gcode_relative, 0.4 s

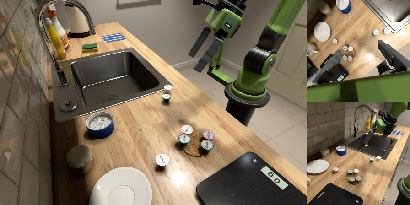R 278 -18 231, 44 -16 -88, -48 -87 -9, 104. Camera 591 347 457, -33 -69 -64, -89 45 -2

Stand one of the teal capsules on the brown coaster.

G91 G1 X9.4 Y-34.8 Z-33.6 A0.3 B2.8 C-3.1 S54.4
